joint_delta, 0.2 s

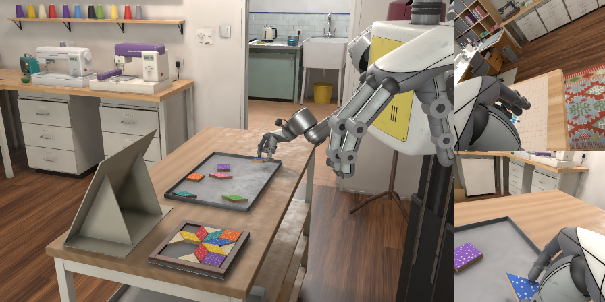R joints -47 54 -6 123 -14 -53 135, 291 -571 45, 46 10 -88, 20 -98 0, 15, tips 16 28 122, 18 72 124, 7 47 73, -11 44 65. L joints -14 81 55 127 91 -96 27, 403 540 482, 0 0 -100, -100 0 0, 104, tips 9 10 133, 25 -112 135, 7 -113 135, -11 -113 131. Torso joints 824. Base. Camera 645 952 651, -13 -93 -35, -99 14 0

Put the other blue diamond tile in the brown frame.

R559492448542496414485485t500504499i501496498m500500500r500500500 B500500500
